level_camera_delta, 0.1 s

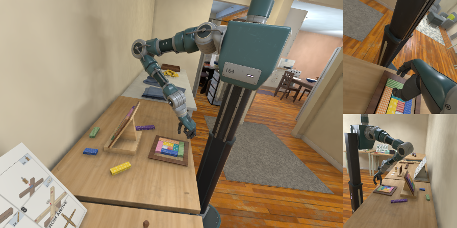R 151 483 747, -12 98 16, 96 16 -23, 39, tips 15 20 124, 24 74 125, 7 74 125, -10 40 61, -22 39 55. Base. Camera 577, 7 44 89, 99 -16 0

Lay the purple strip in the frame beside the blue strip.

R506473547499512498502t500499500i500501500m500501500r500500503l500500502 B500500500
